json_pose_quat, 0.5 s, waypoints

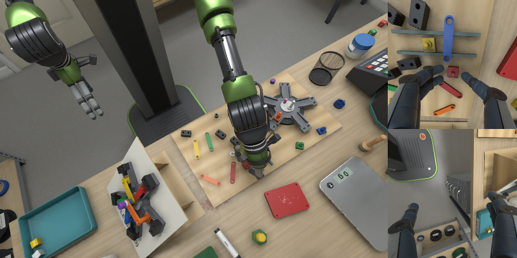R 191 -221 164, 29 0 -96, 96 0 29, 126, tips 0 -75 146, 12 74 147, -12 74 147. L 585 104 35, -3 0 -100, 100 -5 -3, 32, tips 0 25 146, 12 -24 147, -12 -24 146. Base. Camera 685 -86 697, -40 15 -90, 50 86 -8
{"right": {"position": [0.191, -0.221, 0.164], "rotation": [0.104, 0.700, 0.699, 0.106], "gripper": 0.126, "thumb": [0.000, -0.075, 0.146], "index": [0.012, 0.074, 0.147], "middle": [-0.012, 0.074, 0.147]}, "left": {"position": [0.585, 0.104, 0.035], "rotation": [0.009, -0.723, -0.691, 0.011], "gripper": 0.032, "thumb": [0.000, 0.025, 0.146], "index": [0.012, -0.024, 0.147], "middle": [-0.012, -0.024, 0.146]}, "base": [0.000, 0.000, 0.000]}

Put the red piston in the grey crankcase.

{"right": {"rotation": [0.105, 0.700, 0.699, 0.106]}, "left": {"position": [0.585, 0.104, 0.028], "gripper": 0.027, "thumb": [0.000, 0.020, 0.145], "index": [0.012, -0.019, 0.146], "middle": [-0.012, -0.020, 0.146]}}
